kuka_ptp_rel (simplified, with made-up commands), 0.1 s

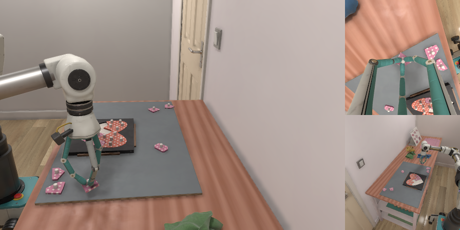R joints 94 81 -73 102 90 -100 -100, 533 -554 62, 1 -1 -100, -51 86 -1, 7, tips 0 -8 199, 10 5 199, -9 5 198. Torso joints 207. Base. Camera 660 -1166 535, 14 90 -42, 99 -13 4

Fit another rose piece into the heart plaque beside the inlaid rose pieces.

PTP_REL {A1 -0.36, A2 -0.10, A3 0.45, A4 3.94, A5 0.50, A6 0.02, A7 2.80}
GRIP(0.0)
